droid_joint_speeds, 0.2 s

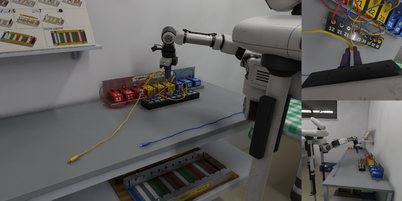R joints 47 112 -78 100 94 -98 20, 771 16 183, 26 -20 -94, 52 -79 31, 11. Torso joints 573. Base. Camera -209 723 511, 79 -49 -36, -52 -85 0

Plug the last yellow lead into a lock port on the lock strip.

[-0.08, -0.16, 0.01, -0.31, -0.33, 0.32, 0.27, 1.00, 0.000, 0.000, 0.000, 0.00]
